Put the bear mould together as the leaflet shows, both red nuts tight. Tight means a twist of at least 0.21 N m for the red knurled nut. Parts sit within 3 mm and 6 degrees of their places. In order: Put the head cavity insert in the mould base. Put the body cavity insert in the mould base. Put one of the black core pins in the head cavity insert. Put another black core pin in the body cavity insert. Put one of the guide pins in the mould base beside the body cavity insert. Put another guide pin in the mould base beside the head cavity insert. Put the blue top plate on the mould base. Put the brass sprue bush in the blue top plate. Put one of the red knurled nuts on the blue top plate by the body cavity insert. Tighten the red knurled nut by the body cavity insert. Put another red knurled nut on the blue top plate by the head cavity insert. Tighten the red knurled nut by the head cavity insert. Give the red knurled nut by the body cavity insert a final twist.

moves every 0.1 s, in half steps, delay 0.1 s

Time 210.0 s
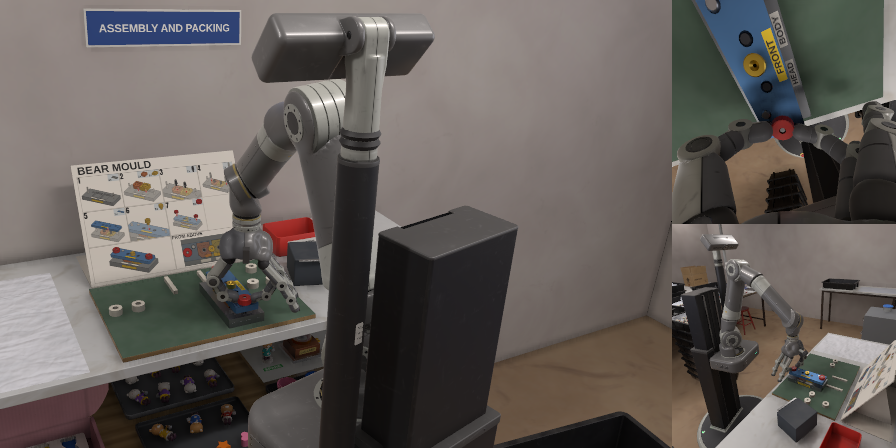C522 R462684588500600500600500492024t500474657i530606671m500521660r470605671e498561514

R500500500500600500500r500493504
R500500500500588500500i500499500
R500500500500556500500i500499500
R500500500500528500500
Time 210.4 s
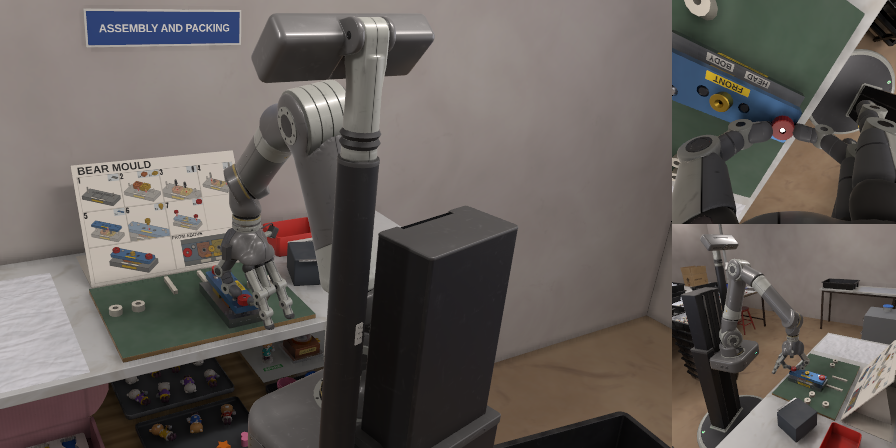C522 R462684588499600500572500430024t500474657i530602673m500521660r470598675e496561512

R502500500500512498500i500496502r500499500
hold
hold
R502500500500502502500t500505498i500498501m500492497r500498501
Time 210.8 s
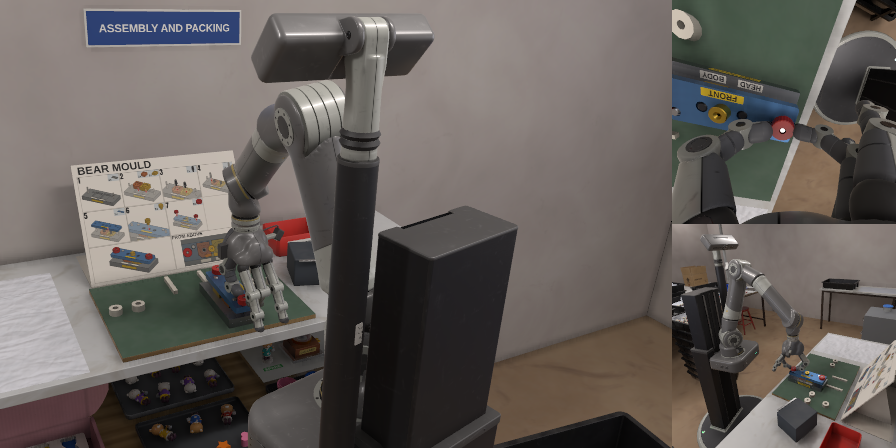C522 R462684588500600500566500425024t500474657i530600674m500521660r470597676e495561512

Rt500502499i500499500m500497499r500499500
R502500500500494500500t500499500i500501499m500501500r500501500
R500500500500480500500t500498500i500502499m500502500r500501500
R500500500500448500500t500497500m500503500
